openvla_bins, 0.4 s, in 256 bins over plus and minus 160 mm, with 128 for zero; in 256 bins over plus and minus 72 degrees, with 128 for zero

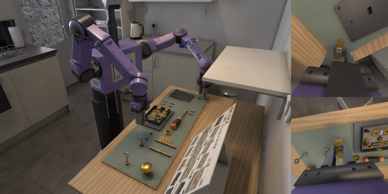R -25 116 950, 2 87 49, 48 -44 76, 27. L 389 -21 1286, 2 87 50, -23 -48 85, 37. Base. Camera 679, -3 -87 -50

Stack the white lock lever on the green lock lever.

153 106 175 127 70 94 47 128 128 128 128 128 128 101 128 128 128
